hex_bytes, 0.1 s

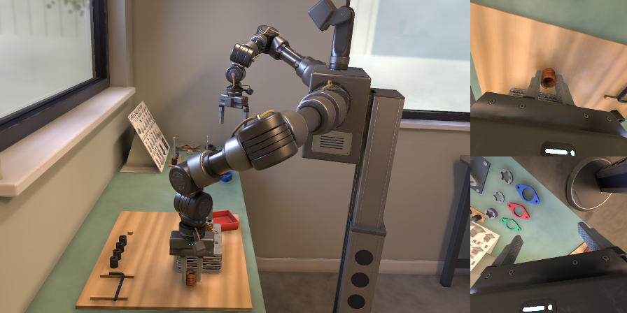R 13 387 1688, 0 100 0, 81 0 -59, 110. L -78 628 930, 0 100 0, -100 1 -5, 27. Base. Camera 1533, 2 30 95, 100 -6 0

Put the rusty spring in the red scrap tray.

8008008008008008000007FB7FA726800800800DDF800800800
